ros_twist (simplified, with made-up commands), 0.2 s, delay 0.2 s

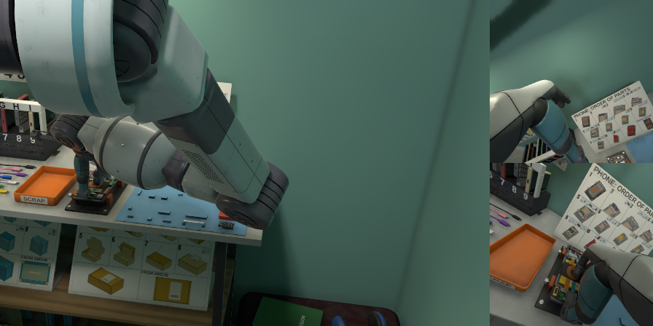R 574 -5 34, -2 1 -100, 98 -17 -2, 22, tips 25 28 133, 26 87 132, 8 54 93. L 724 -5 509, 0 0 -100, -100 0 0, 119, tips 22 14 152, 30 -130 154, 6 -130 154. Camera -634 -375 707, 91 -1 -42, 2 -100 7

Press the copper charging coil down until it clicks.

right_twist: {linear: {x: 0.000, y: -0.002, z: 0.057}, angular: {x: -0.01, y: -0.04, z: 0.02}}
right_gripper: {position: 0.023}
right_thumb: {thumb_x: 0.000, thumb_y: 0.000, thumb_z: 0.000}
right_index: {index_x: -0.001, index_y: 0.002, index_z: 0.006}
right_middle: {middle_x: 0.000, middle_y: 0.000, middle_z: 0.000}
left_twist: {linear: {x: 0.000, y: 0.001, z: 0.000}, angular: {x: 0.00, y: 0.00, z: 0.00}}
left_gripper: {position: 0.119}
left_thumb: {thumb_x: 0.000, thumb_y: 0.000, thumb_z: 0.000}
left_index: {index_x: 0.000, index_y: 0.000, index_z: 0.000}
left_middle: {middle_x: 0.000, middle_y: 0.000, middle_z: 0.000}
